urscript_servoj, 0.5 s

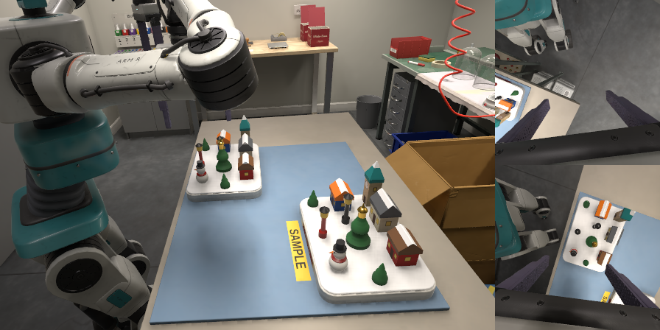R joints 98 57 -72 132 -70 105 11, 309 -213 203, 0 0 -100, 92 -39 0, 128. L joints 131 53 -105 113 -61 98 -121, 373 235 264, 0 0 -100, 0 100 0, 128. Torso joints 371. Base. Camera 42 -856 473, 45 74 -51, 83 -55 -6
servoj([1.7018, 0.9933, -1.2519, 2.3006, -1.2186, 1.8363, 0.1995]) # right
rq_move(0) # right
servoj([2.2863, 0.9337, -1.8331, 1.9805, -1.0620, 1.7030, -2.1169]) # left
rq_move(0) # left
set_torso([0.371])
set_base([0.000, 0.000, 0.0000])

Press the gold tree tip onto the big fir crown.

halt
